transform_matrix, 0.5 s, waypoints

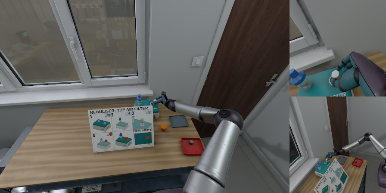R 784 -34 1004, 42 67 -61, 85 -53 1, 11, tips 15 28 125, 16 62 125, 7 45 63, -10 43 56, -22 41 51. Base. Camera 28 143 1694, 76 -9 -64, -11 -99 0
matrix: 0.317 0.848 0.424 0.784 0.521 -0.530 0.669 -0.034 0.792 0.009 -0.610 1.004; gripper: 0.011; thumb: 0.015 0.028 0.125; index: 0.016 0.062 0.125; middle: 0.007 0.045 0.063; ring: -0.010 0.043 0.056; little: -0.022 0.041 0.051
base: 0.000 0.000 0.000

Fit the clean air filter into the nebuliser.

matrix: 0.318 0.847 0.426 0.798 0.522 -0.531 0.668 -0.014 0.792 0.010 -0.611 0.997; gripper: 0.000; thumb: 0.016 0.040 0.122; index: 0.017 0.050 0.122; ring: -0.010 0.042 0.056; little: -0.021 0.041 0.051
